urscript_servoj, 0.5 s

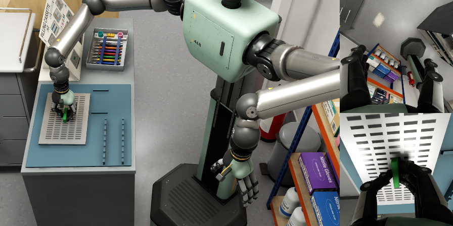R joints 64 57 -87 79 -68 -10 -31, 514 -422 39, 0 0 -100, -78 63 0, 8, tips 0 -15 145, 23 11 147, 0 11 146, -23 11 146. L joints -19 123 19 121 -70 25 -133, 422 398 351, 0 0 -100, 0 -100 0, 126, tips 0 76 145, 23 -74 147, 0 -74 147, -23 -74 147. Torso joints 916. Base. Camera 1143 795 1487, -50 -47 -73, -74 67 6
servoj([1.1197, 0.9963, -1.5254, 1.3767, -1.1854, -0.1708, -0.5489]) # right
rq_move(238) # right
set_thumb([0.000, -0.015, 0.145]) # right
set_index([0.023, 0.011, 0.147]) # right
set_middle([0.000, 0.011, 0.146]) # right
set_ring([-0.023, 0.011, 0.146]) # right
servoj([-0.3334, 2.1506, 0.3365, 2.1123, -1.2238, 0.4319, -2.3272]) # left
rq_move(0) # left
set_thumb([0.000, 0.076, 0.145]) # left
set_index([0.023, -0.074, 0.147]) # left
set_middle([0.000, -0.074, 0.147]) # left
set_ring([-0.023, -0.074, 0.147]) # left
set_torso([0.916])
set_base([0.000, 0.000, 0.0000])

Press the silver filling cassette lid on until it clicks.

servoj([1.1569, 1.1318, -1.5244, 1.6699, -1.2492, -0.2056, -0.3812]) # right
rq_move(255) # right
set_thumb([0.000, 0.009, 0.132]) # right
set_index([0.023, -0.003, 0.141]) # right
set_middle([0.000, -0.001, 0.141]) # right
set_ring([-0.023, -0.002, 0.141]) # right
servoj([-0.3307, 2.1490, 0.3358, 2.1145, -1.2250, 0.4315, -2.3268]) # left
set_base([0.000, 0.000, 0.0002])
